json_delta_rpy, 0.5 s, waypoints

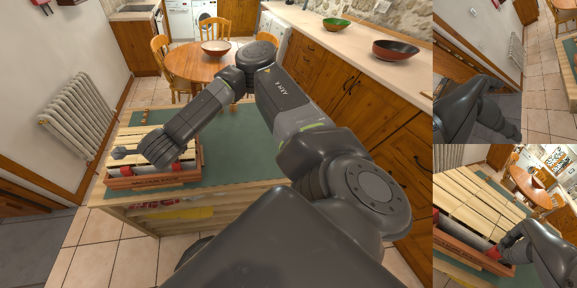R 385 -113 154, 3 1 -100, 86 -52 2, 0, tips 14 44 123, 23 49 125, 6 50 124, -10 41 62, -21 39 56. L 458 430 531, 0 0 -100, -100 0 0, 96, tips 15 12 123, 21 -106 124, 4 -106 125, -13 -107 122, -28 -104 102. Base. Head -38 50. Camera 53 -45 605, 50 -39 -77, -61 -79 0

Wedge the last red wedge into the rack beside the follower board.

{"right": {"position": {"x": -3.9, "y": -1.9, "z": -28.0}, "rotation": {"roll": 0.0, "pitch": 0.0, "yaw": 0.1}, "thumb": {"thumb_x": 3.5, "thumb_y": 17.2, "thumb_z": -7.3}, "index": {"index_x": -2.3, "index_y": -8.7, "index_z": -3.7}, "middle": {"middle_x": -0.2, "middle_y": -6.9, "middle_z": -3.5}, "ring": {"ring_x": 0.1, "ring_y": 0.9, "ring_z": -4.5}, "little": {"little_x": -0.3, "little_y": 1.2, "little_z": -4.0}}, "left": {"position": {"x": -1.9, "y": 0.2, "z": 0.1}, "rotation": {"roll": 0.2, "pitch": 0.0, "yaw": 0.1}}, "base": {"forward": 0.2, "left": 0.1, "turn_left": -0.1}, "head": {"pan": -0.2, "tilt": -0.1}}
